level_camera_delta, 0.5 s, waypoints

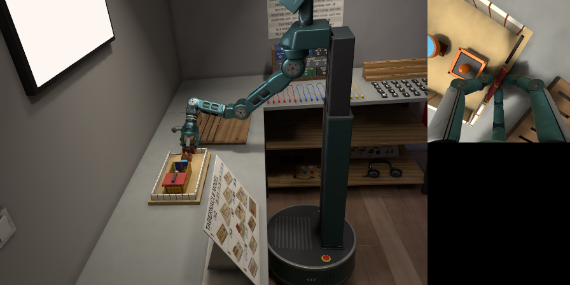R -243 946 1660, -21 98 -7, 9 9 99, 24, tips 0 -21 152, 17 10 152, -17 10 152. Base. Camera 992, -6 48 87, 99 11 0

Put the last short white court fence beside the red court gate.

R500470500500500500503t500499500i501500500m498501500 B500500500
